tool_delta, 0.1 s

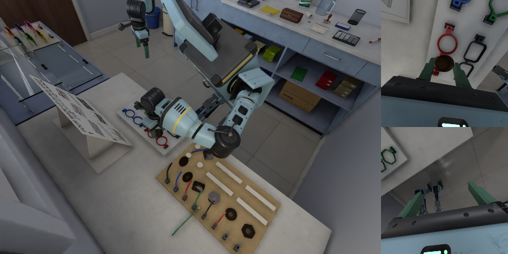R -228 589 960, 0 100 0, -52 0 86, 110. L -108 722 512, 1 100 0, 61 -1 79, 45. Base. Camera 793, 5 80 60, 100 -6 0

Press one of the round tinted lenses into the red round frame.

R500500500500500500500 L530500502501501507495
